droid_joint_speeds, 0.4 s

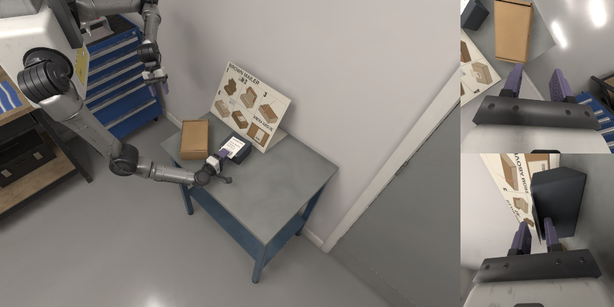R joints 14 8 6 50 117 -53 -32, 572 -241 925, 79 61 0, 0 0 -100, 26. L joints 77 33 -106 131 58 -58 0, 338 27 1134, 6 -40 -92, -96 22 -15, 50. Torso joints 584. Base. Camera 412 -1005 1949, 14 59 -79, 97 -25 -1

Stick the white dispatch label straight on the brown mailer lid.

[0.00, 0.00, 0.00, 0.00, 0.00, 0.00, 0.00, 1.00, 0.00, 0.00, 0.00, 0.00, 0.00, 0.00, 0.00, 0.47, 0.000, 0.000, 0.000, 0.000]
